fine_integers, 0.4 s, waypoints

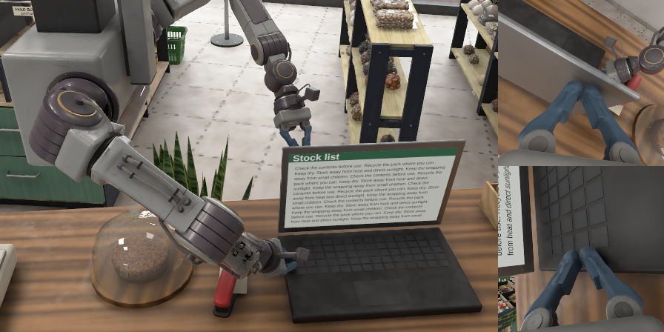R 390 -2 39, 52 56 -65, 25 -82 -51, 0. L 407 114 260, 29 -69 -66, -91 -42 4, 0. Base. Camera 359 -947 922, -5 83 -55, 100 6 0
39019,-170,3872,-24122,-1010,-7964,0,40667,11359,25969,21140,-13242,9292,0,0,0,0

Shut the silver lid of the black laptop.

38364,415,2498,-24079,-1050,-7624,0,41883,2034,23053,21147,-13200,9161,0,-2,2,0
